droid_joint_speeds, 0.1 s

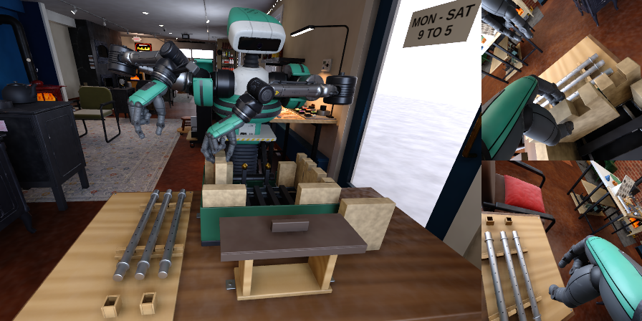R joints 144 72 -125 124 -111 93 -88, 460 -332 284, 1 0 -100, 70 -71 1, 20, tips 15 23 124, 15 71 126, 7 43 74, -10 40 66, -22 39 59. L joints 100 13 -91 83 107 -56 -25, 463 -140 209, 1 1 -100, 1 100 1, 24, tips 16 -28 124, 23 -67 125, 7 -67 125, -10 -43 56, -22 -42 51. Torso joints 245. Base. Camera 1072 -157 455, -92 12 -38, 11 99 4

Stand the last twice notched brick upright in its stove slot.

[0.00, 0.01, 0.00, 0.01, 0.00, 0.00, 0.00, 0.79, 0.000, 0.000, 0.000, 0.000, 0.000, 0.000, 0.000, 0.000, 0.000, 0.000, 0.000, 0.000, 0.000, 0.000, 0.000, -0.06, -0.32, -0.01, -0.29, -0.07, 0.02, 0.00, 0.90, 0.000, 0.000, 0.000, 0.000, 0.000, 0.000, 0.000, 0.000, 0.000, 0.000, 0.000, 0.000, 0.000, 0.000, 0.000, 0.000, 0.000, 0.000, 0.00]
